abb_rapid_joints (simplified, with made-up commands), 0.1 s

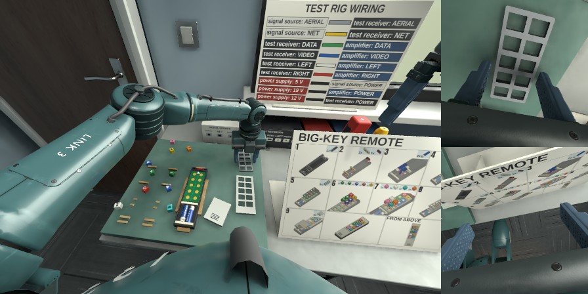R joints 125 63 -93 106 -65 112 -133, 379 -307 346, 1 1 -100, 0 -100 -1, 110. L joints 91 -3 -111 56 103 -73 63, 534 -35 44, 0 0 -100, 11 -99 0, 59. Torso joints 324. Base. Camera 111 10 496, 72 9 -68, 12 -99 0
T_ROB_R: MoveAbsJ [125.5,63.3,-92.6,105.8,-65.4,112.4,-132.7], v10, fine, tool0;
T_ROB_R: g_MoveTo 110.0;
T_ROB_L: MoveAbsJ [90.7,-2.9,-111.2,55.6,103.1,-73.1,62.8], v10, fine, tool0;
T_ROB_L: g_MoveTo 58.6;
Set_torso [323.6];
Set_base [0.0,0.0,0.0];

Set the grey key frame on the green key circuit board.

T_ROB_L: MoveAbsJ [90.3,-3.0,-111.3,55.4,102.9,-72.9,62.8], v30, fine, tool0;
